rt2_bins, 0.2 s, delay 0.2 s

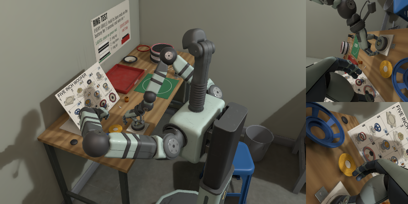R 452 -11 78, 9 -9 -99, 95 31 5, 44, tips 13 11 105, 20 67 106, 5 67 105, -9 34 55. L 490 169 210, 38 -13 -91, 1 99 -14, 44, tips 13 -11 104, 20 -66 105, 5 -67 105, -8 -34 55. Base. Camera -292 818 1089, 46 -65 -61, -81 -58 1

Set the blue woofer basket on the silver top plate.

0 130 144 130 118 123 154 148 128 130 128 128 126 128 128 128 128 128 128 128 136 137 102 136 127 103 151 128 123 127 127 130 128 128 130 127 128 128 128 128 128 128
